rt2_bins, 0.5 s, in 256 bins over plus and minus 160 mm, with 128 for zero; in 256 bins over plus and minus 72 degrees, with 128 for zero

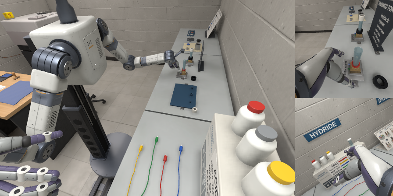R 262 -539 1272, 82 45 -35, 54 -82 21, 96, tips 15 -12 123, 21 106 124, 4 106 125, -13 107 122, -28 104 102. L 594 420 918, 49 7 -87, 19 -98 3, 96, tips 15 12 123, 24 -104 125, 6 -106 126, -10 -40 66, -21 -39 59. Base. Camera 464 -655 1513, -11 75 -65, 99 9 -6

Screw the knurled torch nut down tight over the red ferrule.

0 128 128 128 128 128 128 0 128 128 128 128 128 128 128 128 128 128 128 128 128 128 128 133 126 187 127 136 121 81 128 111 129 128 141 129 128 144 128 128 128 128 128 128 128 128 128 128
